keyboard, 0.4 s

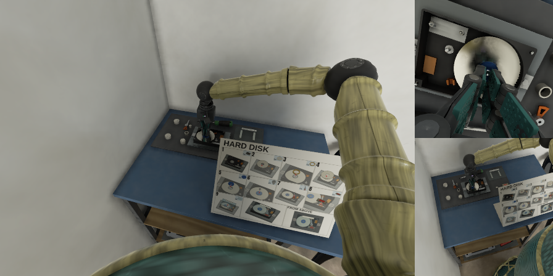R -6 643 679, -1 100 0, -97 -1 23, 7. Base. Head -8 46. Camera 699, 0 72 70, 100 0 0

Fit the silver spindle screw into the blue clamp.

> d10 f1 s7 e44 x7
